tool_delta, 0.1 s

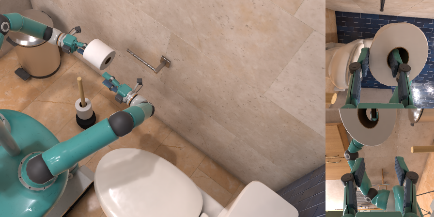R -85 1437 831, -79 1 61, 0 100 -1, 53. L -161 1451 975, 92 1 -39, 2 -100 2, 36. Camera 2061, 11 89 44, 99 -12 0

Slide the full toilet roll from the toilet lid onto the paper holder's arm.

R500500500 L553491511500503500495
